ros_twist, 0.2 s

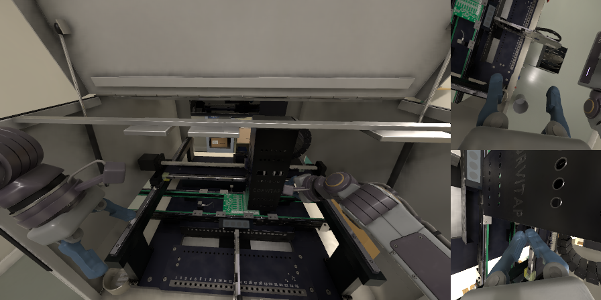R 636 -183 1142, 67 38 -64, 56 32 77, 0. L 383 198 1252, 5 -41 -91, -100 -10 -1, 72. Base. Camera 250 5 1505, 86 5 -50, 6 -100 0

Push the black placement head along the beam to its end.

right_twist: {linear: {x: -0.002, y: 0.078, z: 0.001}, angular: {x: 0.00, y: 0.00, z: 0.00}}
right_gripper: {position: 0.000}
left_twist: {linear: {x: 0.000, y: 0.000, z: 0.000}, angular: {x: 0.00, y: 0.00, z: 0.00}}
left_gripper: {position: 0.072}
cmd_vel: {linear: {x: 0.000, y: 0.000}, angular: {z: 0.00}}
